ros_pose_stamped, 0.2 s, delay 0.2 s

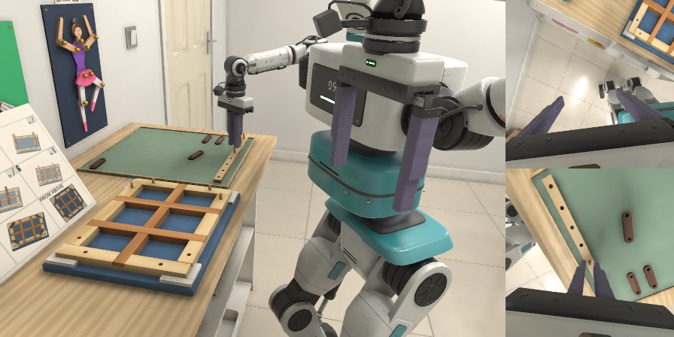R 192 -492 57, 0 0 -100, 37 -93 0, 19. L 300 322 313, 0 0 -100, 0 -100 0, 128. Base. Camera 634 703 537, -36 -84 -41, -92 38 3
right_pose: {position: {x: 0.1916, y: -0.4919, z: 0.0569}, orientation: {x: 0.982, y: 0.189, z: 0.000, w: 0.000}}
right_gripper: {position: 0.0186}
left_pose: {position: {x: 0.3004, y: 0.3223, z: 0.3129}, orientation: {x: 1.000, y: 0.001, z: 0.001, w: 0.000}}
left_gripper: {position: 0.1280}
base: {forward: 0.0000, left: 0.0000, turn_left: 0.000}

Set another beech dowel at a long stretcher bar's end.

right_pose: {position: {x: 0.1917, y: -0.4919, z: 0.0411}, orientation: {x: 0.982, y: 0.189, z: 0.001, w: 0.000}}
